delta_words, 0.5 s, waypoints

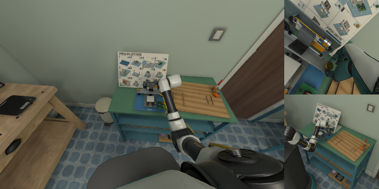R 175 580 531, 0 100 -1, 2 1 100, 12, tips 16 29 124, 15 67 125, 6 46 81, -10 41 72, -21 39 64. Base. Head -15 48. Camera 655, 0 76 65, 100 -1 0

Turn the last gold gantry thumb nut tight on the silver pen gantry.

R right 0 tipaway 0 close 7t482506500i516495500m500500500r500500499l500500500 B500500500
